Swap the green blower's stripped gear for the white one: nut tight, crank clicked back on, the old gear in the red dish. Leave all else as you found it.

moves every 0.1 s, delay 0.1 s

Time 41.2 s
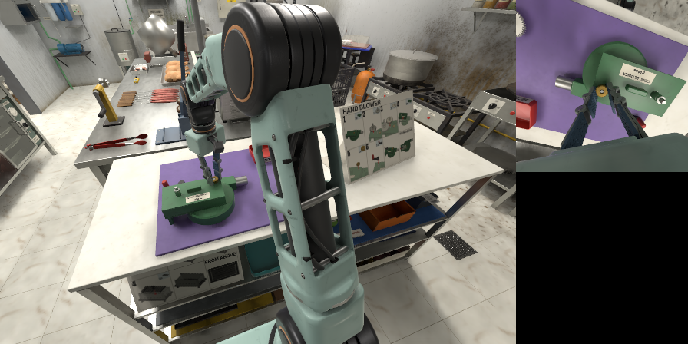C541 R464617376500600500446500416023e507513306

R501500500500446499500
R501500500500447500500
R501500500500446500500
R501500500500446499500
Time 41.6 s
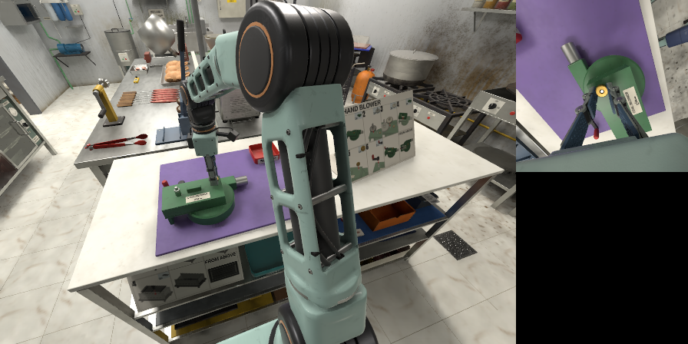C541 R464617376500600500524500403023e510513308

R501500500500446499500
R501500500500447500500
R501500500500446500500
R501500500500446499500
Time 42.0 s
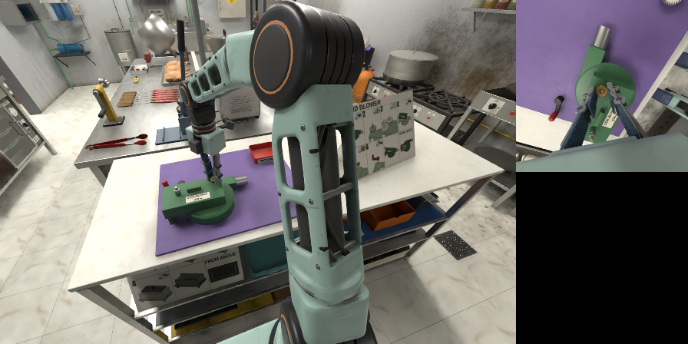C541 R464617376500600500588500452023e514514310

R501500500500446499500
R501500500500448499500
R501500500500457500500
R501500500500466500500
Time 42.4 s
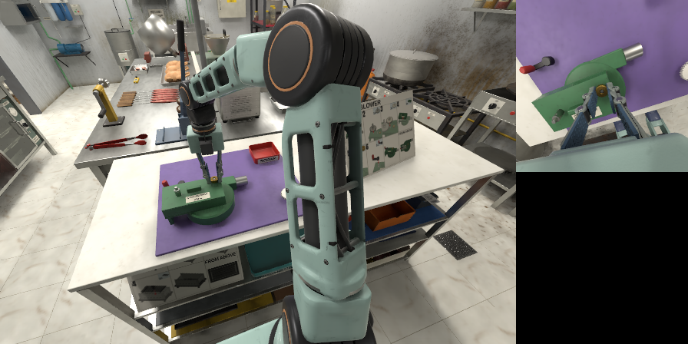C541 R464617376500600500596500529023e518515313

R501500500500469499500
R501500500500478499500e510505509
R501500500500490500500
hold
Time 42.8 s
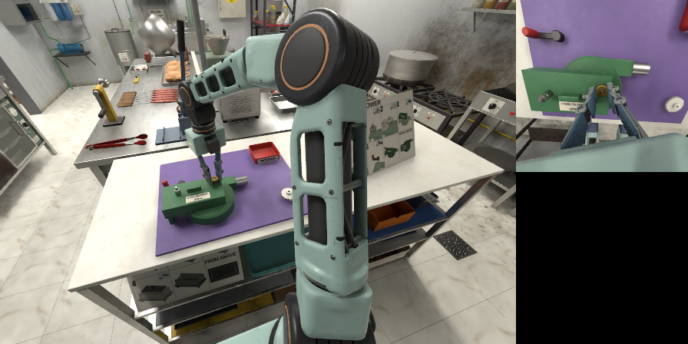C541 R464617376500600500578500563023e522516316

hold
R501500500500501499512
hold
R500500500500500500500
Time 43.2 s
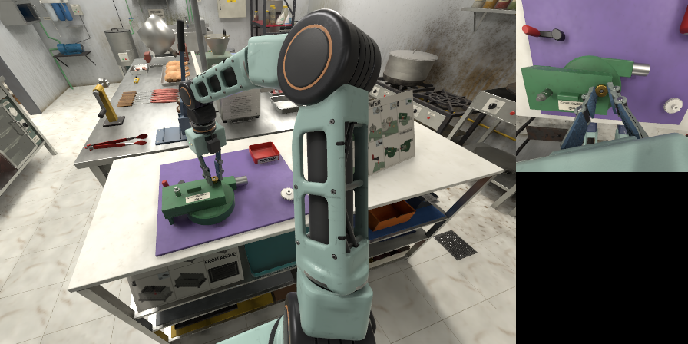C541 R465617376500600500578500563029e522517316

hold
R499500500500505500500
R499500500500525500500
R500500500500545500500
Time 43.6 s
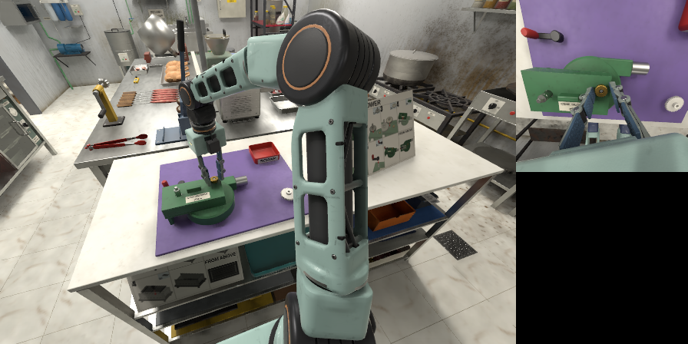C541 R464617376500600500582500557035e522517316

R500500500500553500500
R500500500500554501500
R500500500500554501500
R500499500500553500500
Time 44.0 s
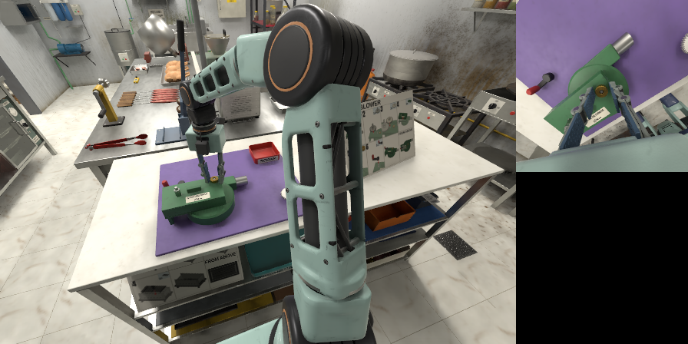C541 R465617376500600500598500481035e518515313

R499499500500553500500
R500500500500554500500
R500500500500554500500
R500500500500553500500
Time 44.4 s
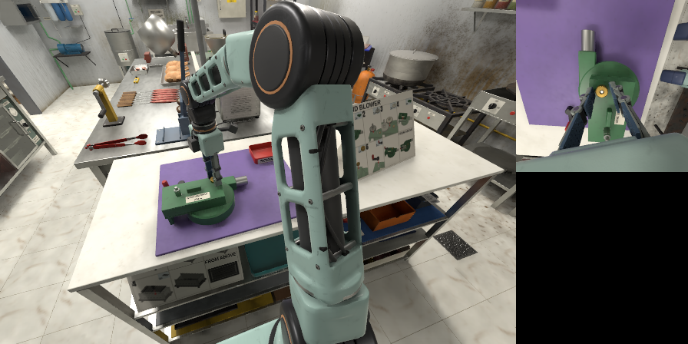C541 R465617376500600500553500415035e514514310

R500500500500553500500
R500500500500553500500
R500500500500554500500
R500500500500555500500
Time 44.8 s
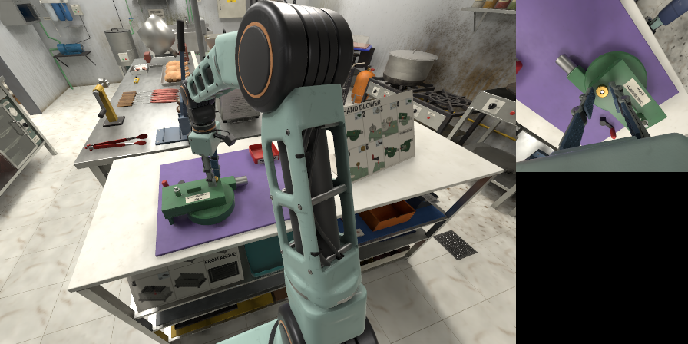C541 R465617376500600500475500403035e510513308

R500500500500554500500
R499500500500554501500
R500500500500554501500
R500500500500554500500
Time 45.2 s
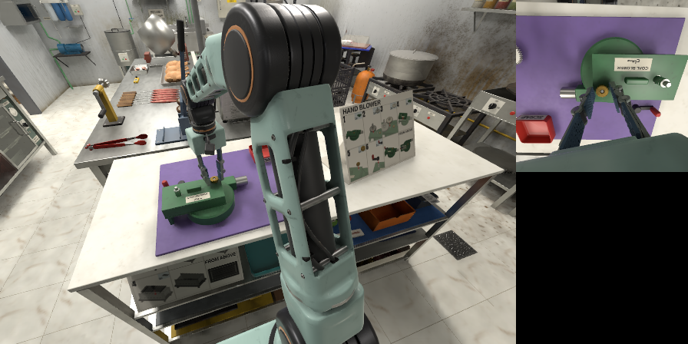C541 R464617376500600500412500453035e507513306

R500500500500553500500
R500500500500553500500
R500500500500554500500
R500500500500554500500
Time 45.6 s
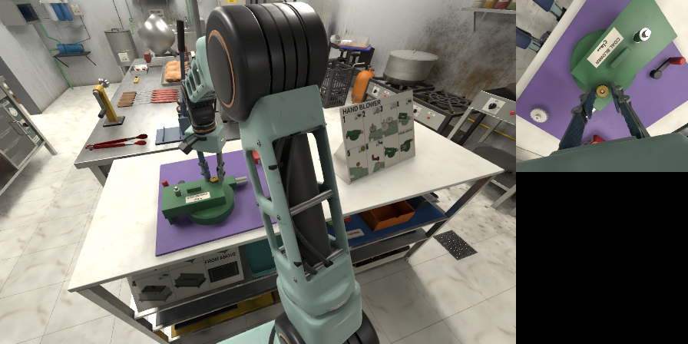C541 R465617376500600500405500532035e503513304

R500500500500554501500
R500500500500554501500
R500500500500554500500
R500500499500554500500
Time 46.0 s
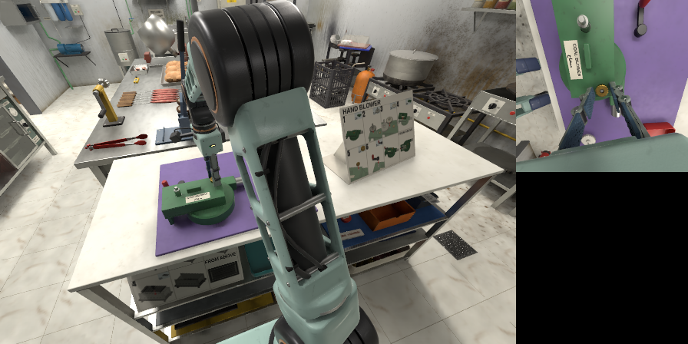C541 R464617376500600500459500591035e500513302

R500500500500554500500
R500500500500553500500
R500500500500553500500
R500500499500552500500
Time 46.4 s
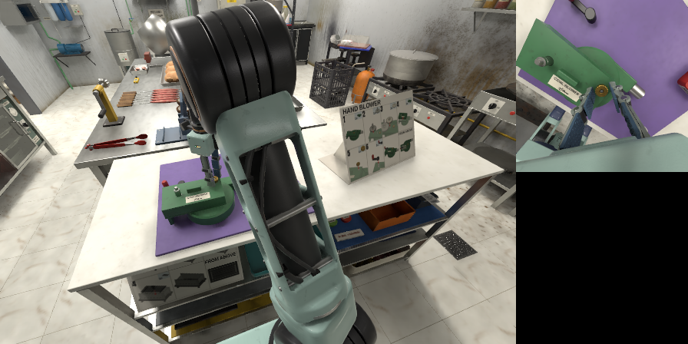C541 R464617376500600500539500592035e496514300

R500500500500543500500
R500500500500534500500
R500500500500531500500e490502496
R500501500500523500500e487503495
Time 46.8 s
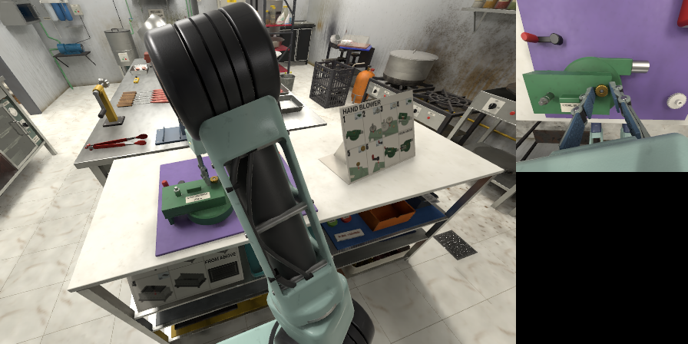C541 R465617376500600500585500552035e493514299

hold
R500500500
hold
R500499500500500500465
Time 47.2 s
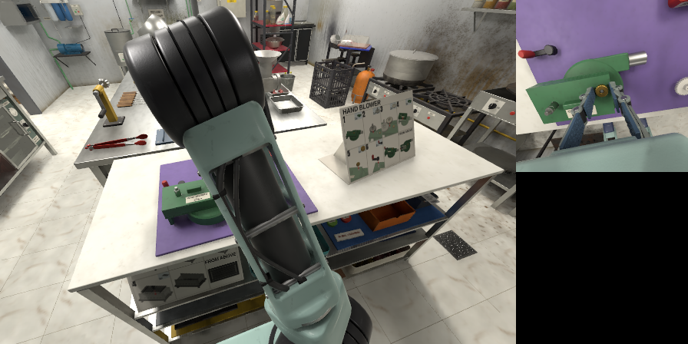C541 R464617376500600500592500539035e489515297

hold
hold
hold
hold
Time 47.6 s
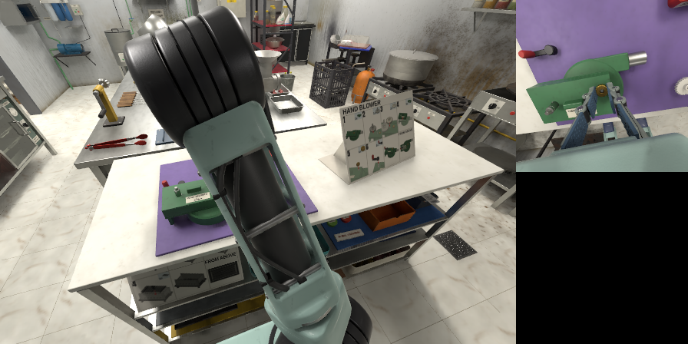C541 R464617376500600500592500539023e489515297

hold
hold
R500500500500486500500
R500500500500464500500
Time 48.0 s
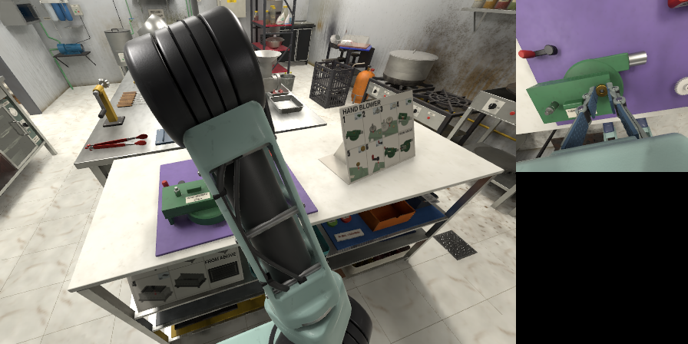C541 R464617376500600500591500541022e489515297

R500500500500450500500
R500500500500447500500
R500500500500446500500
R500500500500446500500
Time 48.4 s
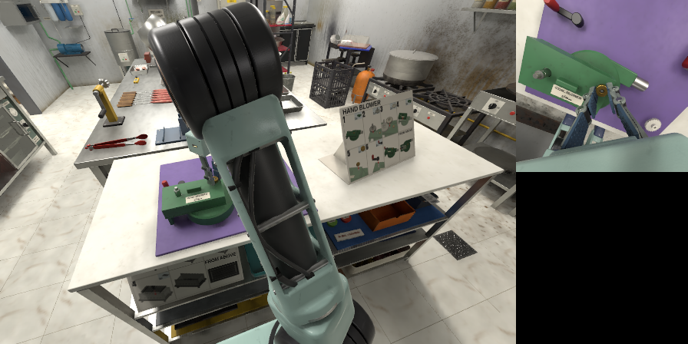C541 R464617376500600500539500592022e493514299

R500500500500445500500
R500500500500445500500
R500500500500447500500
R500500500501446500500
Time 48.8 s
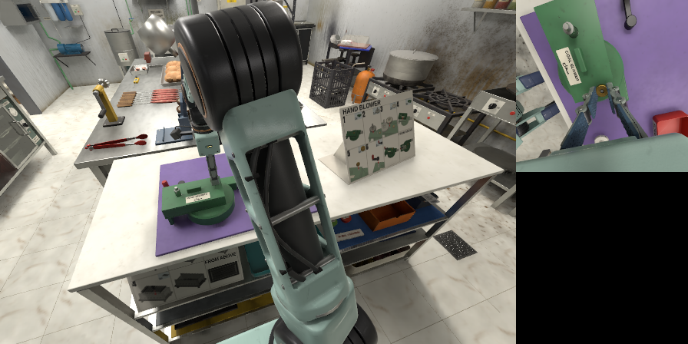C541 R464617376500600500459500591022e497513301

R500500500501446500500
R500500500500446500500
R500500499500447500500
R500500499500446499500
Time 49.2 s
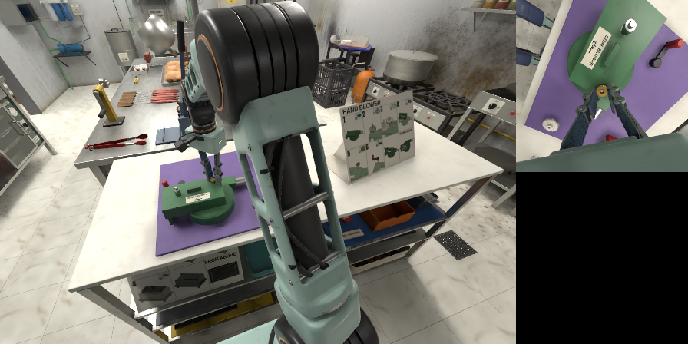C541 R464617376500600500405500532022e501513303

R500500499500446499500
R501500499500446500500
R501500500500447500500
R501500500500446499500
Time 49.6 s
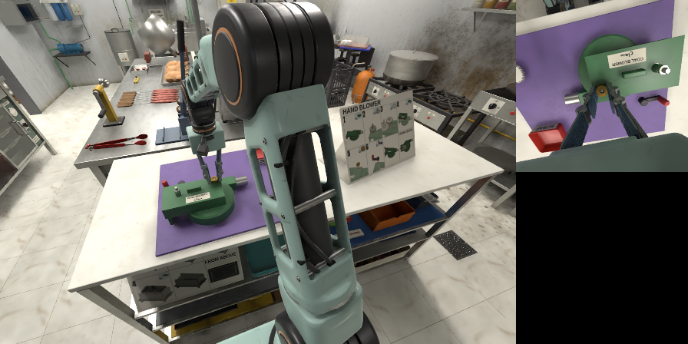C541 R464617376499600500412500453022e505513304

R501500500500446499500
R501500500500446499500
R501500500500446499500
R501500500500446499500
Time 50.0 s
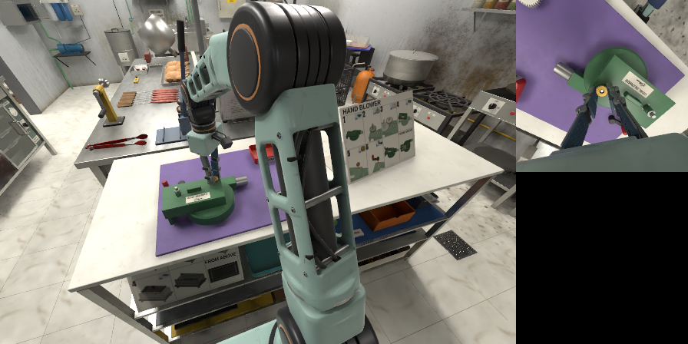C541 R464617376499600500474500403022e508513307

R501500500501446499500
R501500500501446499500
R501500500500446499500
R501500500500446500500
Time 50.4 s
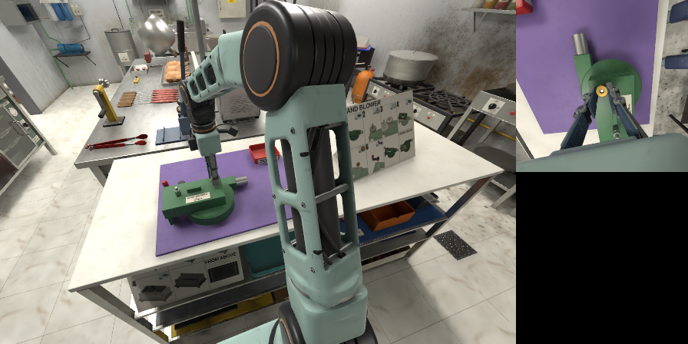C541 R464617376500600500553500415022e511513309

R501500500500446500500
R501500500500446499500
R501500500500445499500
R501500500500446500500
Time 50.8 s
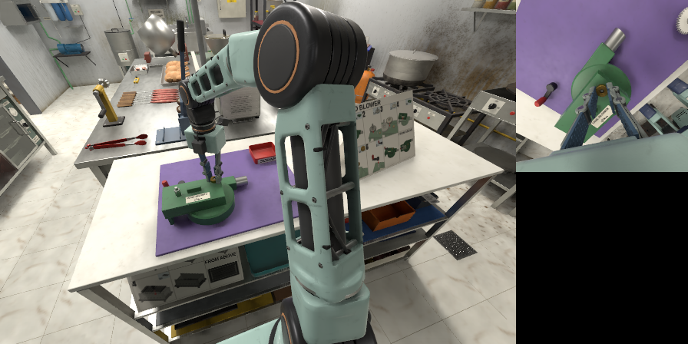C541 R464617376500600500598500481022e515514311

R501500501500454500500
R501500501500464499500
R501500500500471500500
R501501500500472500500e509504507
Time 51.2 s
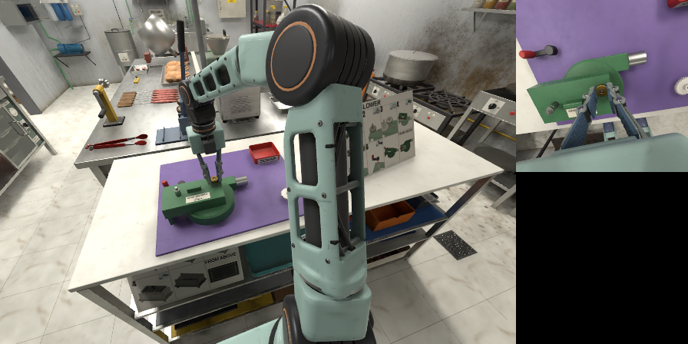C541 R464617376500600500590500544022e519515314

R501501500500481499500e511506509
R501501500500492500500
hold
hold
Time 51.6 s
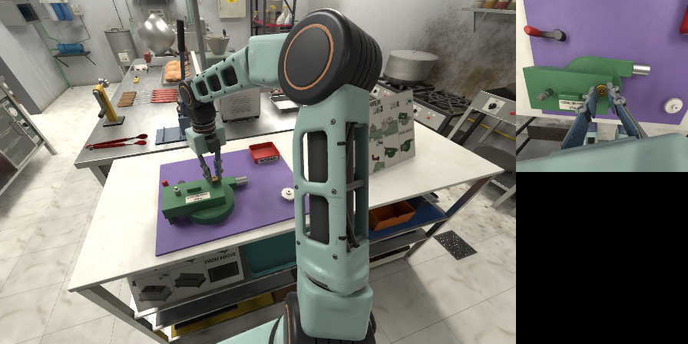C541 R464616376499600500577500564022e523517316

R501501500500501499513
hold
hold
R499500500
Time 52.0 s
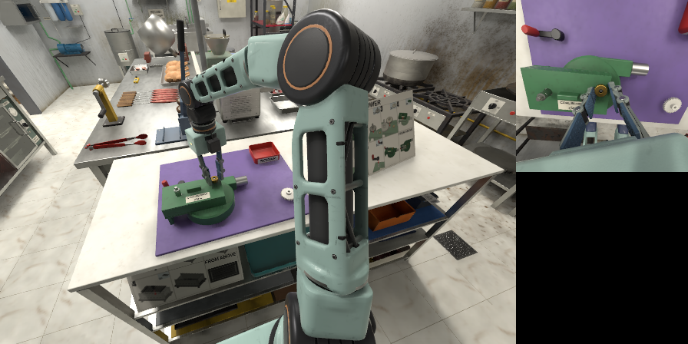C541 R465617376500600500578500563035e522517316

R499500500500507501500
R499500500500527501500
R499499500500546500500
R499499500500553500500
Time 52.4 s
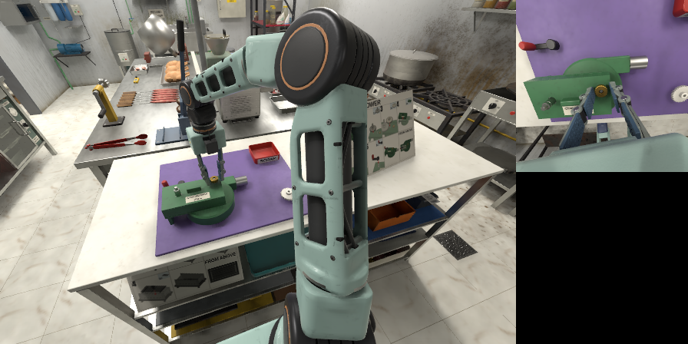C541 R464617376500600500592500540035e521516315

R500500500500554500500
R501500500500554500500
R500500500500553500500
R500500500500554500500
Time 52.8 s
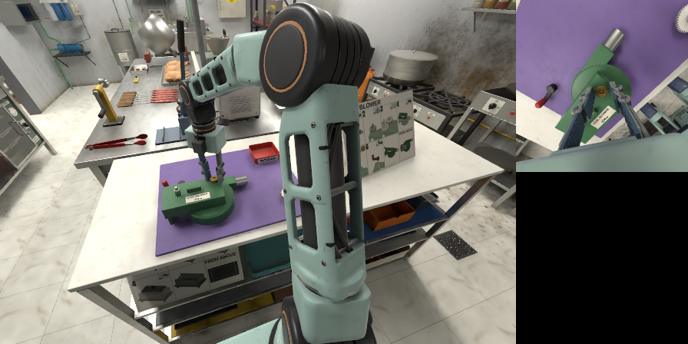C541 R465616376500600500592500460035e517515312

R500500500500554500500
R500499500500553500500
R500499500501553500500
R500500500501554500500
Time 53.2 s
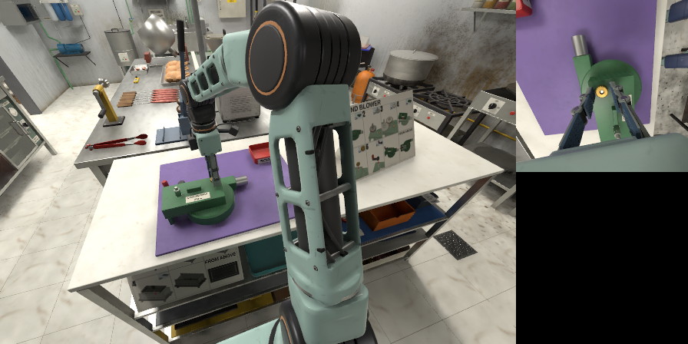C541 R465616376500600500533500406035e513514310

R500500499500554501500
R500500500500554501500
R500500500500554500500
R499500500500554500500
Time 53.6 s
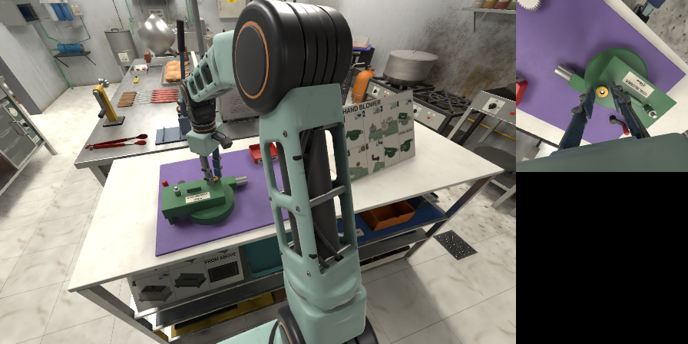C541 R465616376500600500453500412035e509513307

R499500500500553501500
R500500500500553501500
R500500500500553500500
R500500500500554500500
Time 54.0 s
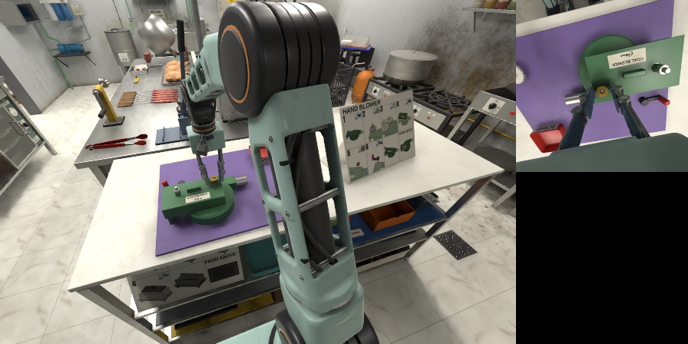C541 R465616376500600500404500474035e506513305

R500500500500554501500
R500500500500554501500
R500500500500554500500
R500500500500554500500
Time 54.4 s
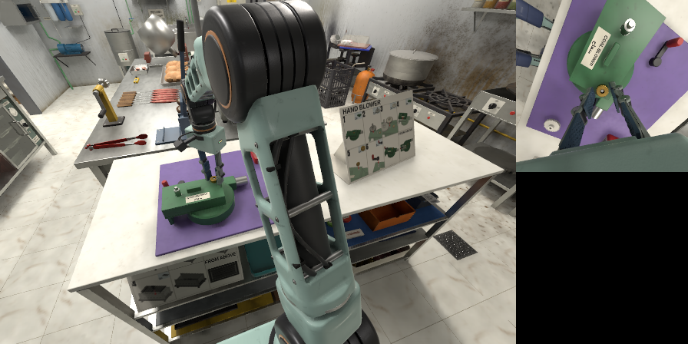C541 R464616376500600500415500553035e503513303

R500500500500554500500
R500500500500554501500
R500500500500553501500
R500500500500554500500
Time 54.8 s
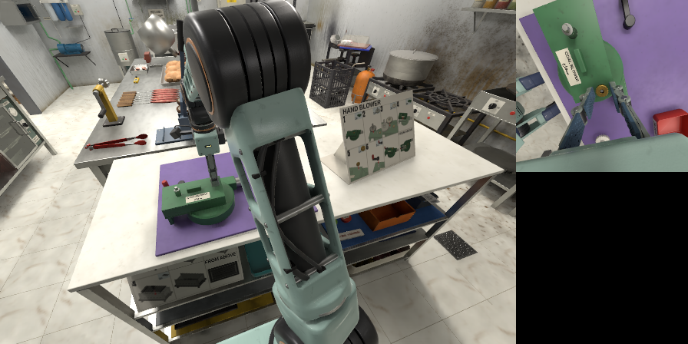C541 R464616376500600500480500598035e499513301

R500500500499554500500
R500501500500554500500
R500500500500550500500
R500500499500540500500
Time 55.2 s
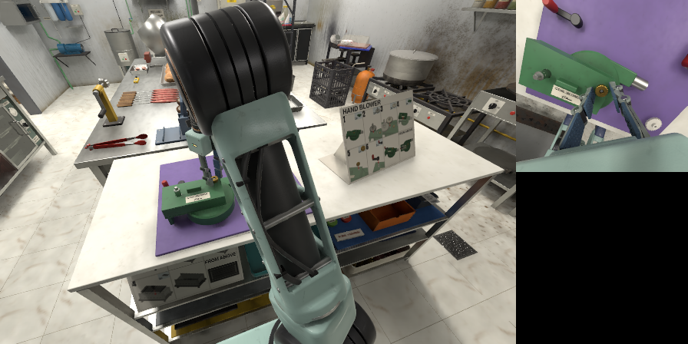C541 R464617376500600500558500582035e495514300

R500500500500532500500
R500500500500528500500
R500500500500523500500e487503494
R500500500500512500500
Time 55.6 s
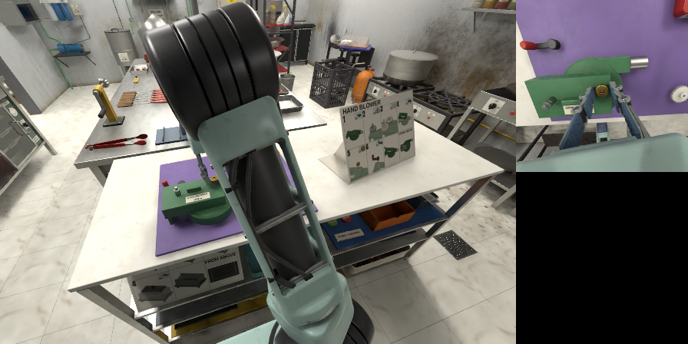C541 R464616376500600500589500545035e492514298

hold
hold
hold
R500500500500500500465
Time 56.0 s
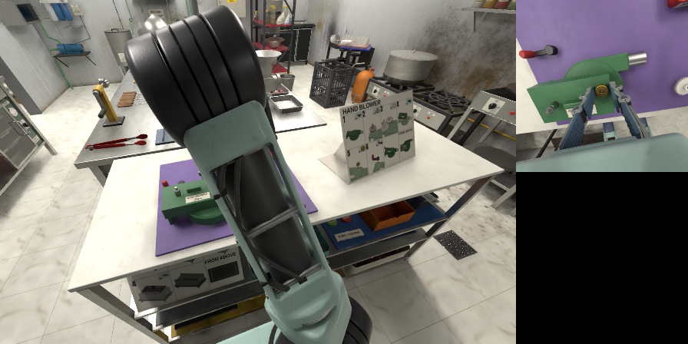C541 R464616376500600500592500539035e490515297

hold
hold
hold
hold
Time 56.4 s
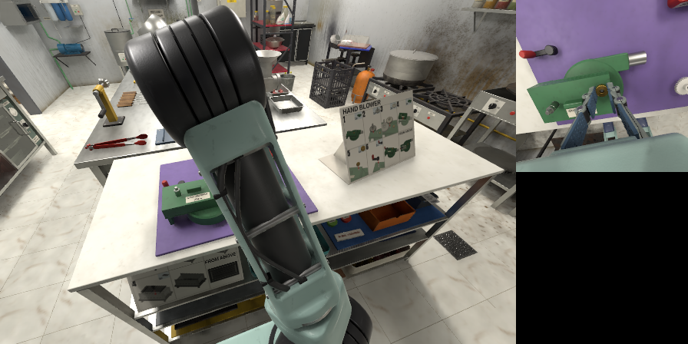C541 R464616376500600500592500539024e490515297

hold
R500500500500491500500
R500500500500470500500
R500500500500453500500
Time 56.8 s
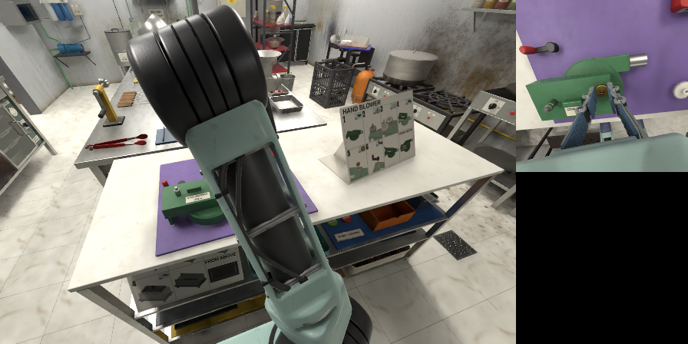C541 R465616376500600500587500550023e490515297

R500500500500448500500
R500500500500446500500
R500500500500446500500
R500500500501446500500
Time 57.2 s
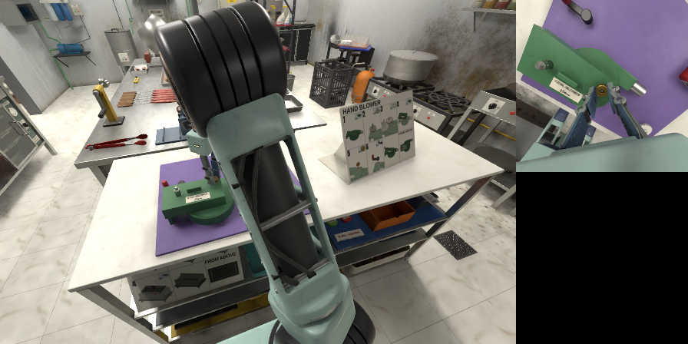C541 R464616376500600500525500597023e494514299

R500500500501446500500
R500500500500446500500
R500500500500447500500
R500500500500446500500
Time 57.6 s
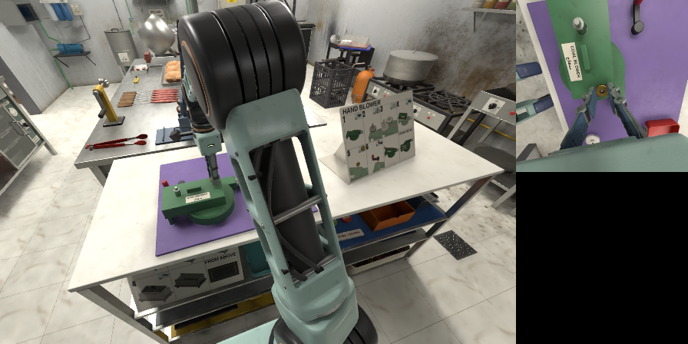C541 R464616376500600500447500585023e498513301

R500500500500446499500
R500500499501446500500
R500500499500446500500
R500500500500446499500
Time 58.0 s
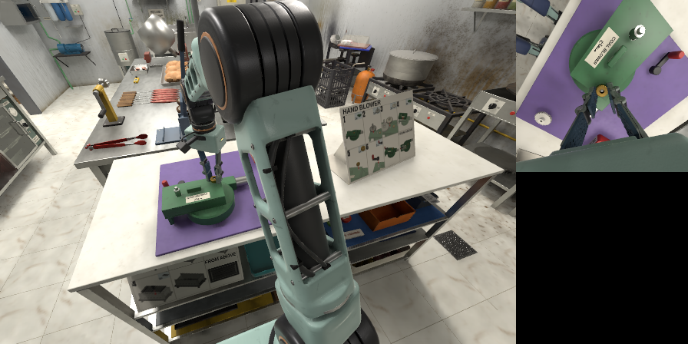C541 R464616376500600500402500519023e502513303

R501500500500446500500
R501500500500446499500
R501500500500446499500
R501500500500446499500
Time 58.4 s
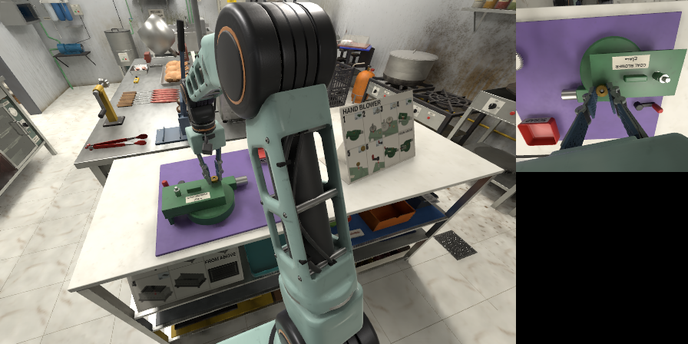C541 R464616376500600500420500441023e505513305

R501500500500447499500
R501500500500446499500
R501500500500446499500
R501500500500447499500
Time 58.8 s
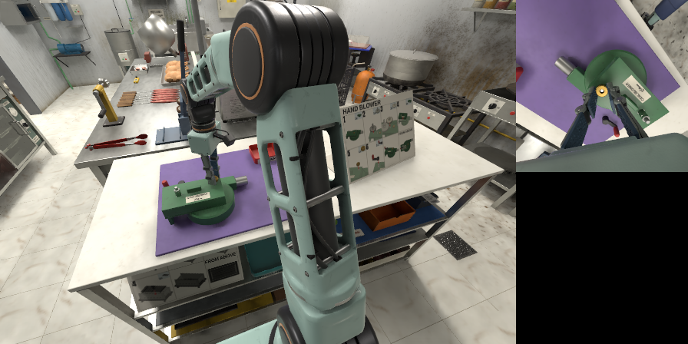C541 R464616376500600500488500401023e509513307

R501500500501446499500
R501500500501445500500
R501500500500446500500
R501500500500446500500
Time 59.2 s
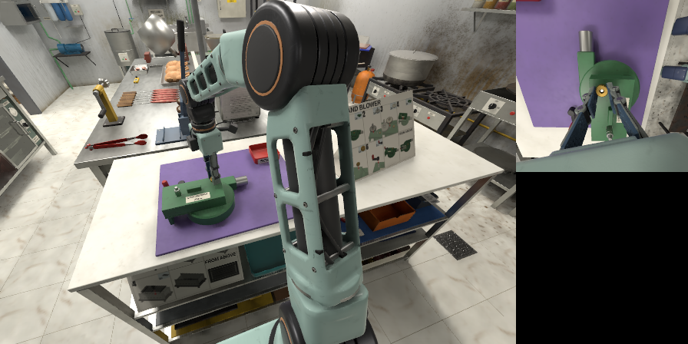C541 R464616376500600500565500424023e512513309

R501500500500446500500
R501500500500446499500
R501500500500446499500
R501500500500451500500
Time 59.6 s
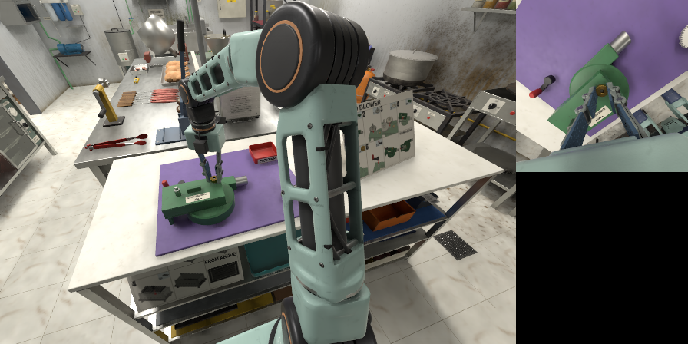C541 R464616376500600500600500496023e516514311

R501500500500462500500
R501500500500472500500
R500500500500475500500
R500500500500477500500e511505509
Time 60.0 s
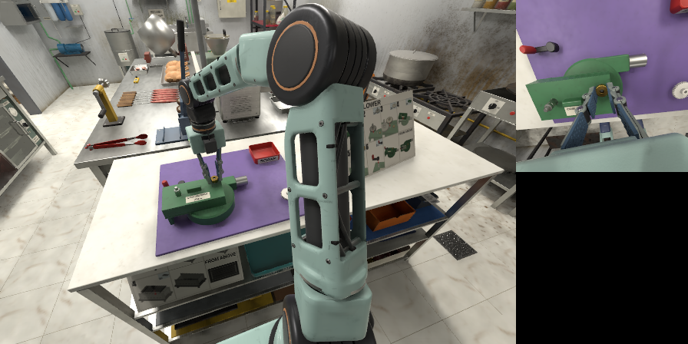C541 R465616376500600500587500549023e519515313

R500498500500486500500
R501497501500495500500
R500497500e503501502
R500499500
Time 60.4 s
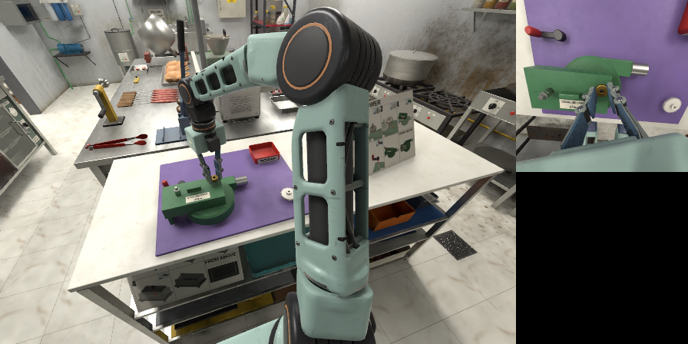C541 R465615376500600500577500563023e522516315

hold
hold
R500493500500506500500
R501486500500512500500
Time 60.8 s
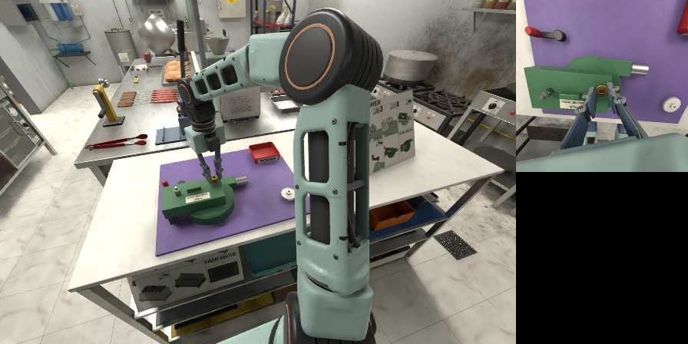C541 R464615376500600500578500562023e523517316

R505484498500515500500
R510488495500516500500
R522496491500517500500
R533502487500517500500
